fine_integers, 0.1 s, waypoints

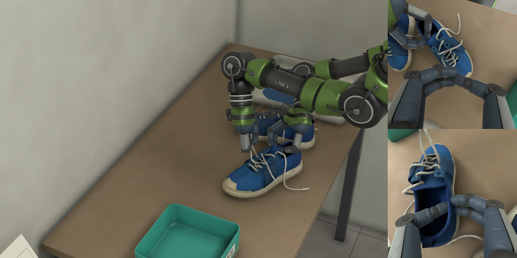R 484 17 55, 37 56 -74, 83 -56 0, 1, tips 0 -10 129, 12 5 129, -12 10 131. L 512 140 156, -12 -25 -96, -26 94 -22, 0, tips 0 5 126, 12 -1 127, -12 -1 130. Base. Camera 23 1438 1213, 37 -72 -59, -89 -45 -1
48428,1738,5533,-23410,-12509,-8944,51,0,-1020,12851,1152,530,12886,-1151,951,13056,51213,14007,15574,3651,-29422,3600,0,0,510,12610,1151,-93,12666,-1152,-70,12975,0,0,0

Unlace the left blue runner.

48270,1673,4872,-23476,-12482,-9041,55,0,516,11766,1152,-439,12259,-1151,-376,12300,51349,13641,15284,3651,-29411,3592,897,0,1765,12811,1151,-1611,12973,-1151,-1778,13026,-15,-3,1
